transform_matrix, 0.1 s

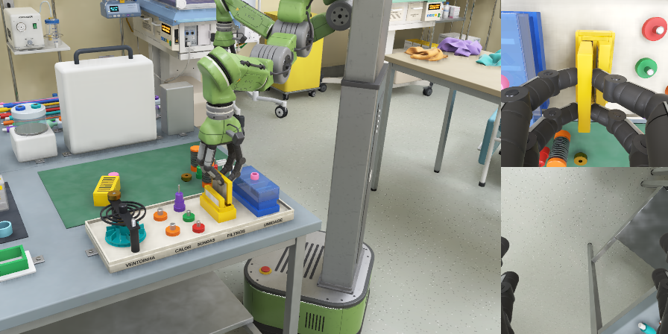R 443 -194 117, 0 0 -100, 1 100 0, 126, tips 18 -74 147, 18 74 147, -18 74 147, -18 -74 147. L 110 657 109, -3 -1 -100, 65 76 -3, 5, tips 18 10 145, 18 -10 146, -18 -10 146, -18 11 145. Base. Camera -294 1670 650, 28 -86 -43, -94 -33 3
right matrix: -1.000 0.008 -0.004 0.443 0.008 1.000 0.000 -0.194 0.004 0.000 -1.000 0.117; gripper: 0.126; thumb: 0.018 -0.074 0.147; index: 0.018 0.074 0.147; middle: -0.018 0.074 0.147; ring: -0.018 -0.074 0.147
left matrix: -0.761 0.648 -0.026 0.110 0.648 0.761 -0.015 0.657 0.010 -0.028 -1.000 0.109; gripper: 0.005; thumb: 0.018 0.010 0.145; index: 0.018 -0.010 0.146; middle: -0.018 -0.010 0.146; ring: -0.018 0.011 0.145
base: 0.000 0.000 0.000

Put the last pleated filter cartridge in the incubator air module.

right matrix: -1.000 0.008 -0.004 0.443 0.008 1.000 0.001 -0.194 0.004 0.001 -1.000 0.117
left matrix: -0.761 0.648 -0.026 0.110 0.648 0.761 -0.012 0.658 0.012 -0.026 -1.000 0.109; gripper: 0.000; thumb: 0.018 -0.023 0.121; index: 0.018 0.036 0.106; middle: -0.018 0.036 0.107; ring: -0.018 -0.035 0.108
